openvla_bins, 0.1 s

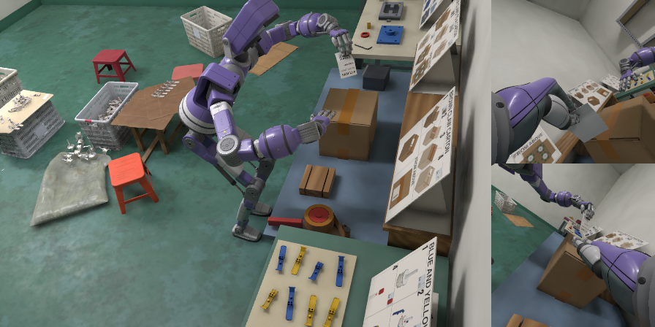R 296 -112 1736, 28 46 84, 35 -87 36, 30, tips 55 104 74, 27 143 97, 4 153 102, -17 145 98. L 432 -481 1919, 29 95 -9, -7 12 99, 0, tips 15 -40 124, 21 -51 125, 3 -51 125, -12 -48 120. Base. Camera 1326, -14 -73 -67

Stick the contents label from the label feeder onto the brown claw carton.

128 128 128 128 128 128 79 128 128 128 128 128 128 128 128 128 128 128 128 121 139 116 128 138 136 0 128 128 128 128 128 128 128 128 128 128 128 128 128 128 128
